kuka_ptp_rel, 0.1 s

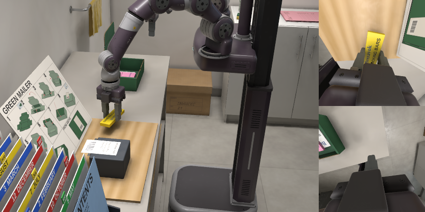R joints 11 12 29 112 0 26 -6, 375 -247 149, 1 0 -100, -8 -100 0, 0. L joints 35 44 26 75 -1 36 40, 428 453 60, -2 0 -100, 97 -26 -2, 40. Torso joints 764. Base. Camera 98 1845 881, 10 -87 -48, -99 -12 2

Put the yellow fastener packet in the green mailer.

L: PTP_REL {A1 -2.56, A2 -2.13, A3 0.91, A4 2.34, A5 -0.44, A6 -0.80, A7 -4.79}
L: GRIP(35.8)
